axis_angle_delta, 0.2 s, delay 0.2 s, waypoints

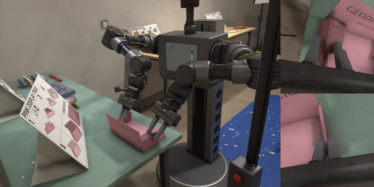R 577 0 25, 61 1 -80, 1 -100 0, 6. L 573 216 51, 61 -21 -77, 1 -96 27, 30. Base. Camera 1030 733 533, -57 -71 -40, -75 65 -9

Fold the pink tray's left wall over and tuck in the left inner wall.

right position: 0.0 0.1 -0.2; rotation: 0.86 0.35 0.36 0.6; gripper: 0.3
left position: 0.1 0.0 -2.0; rotation: 1.00 0.03 0.00 14.6; gripper: 2.7
base: 0.0 0.0 0.0
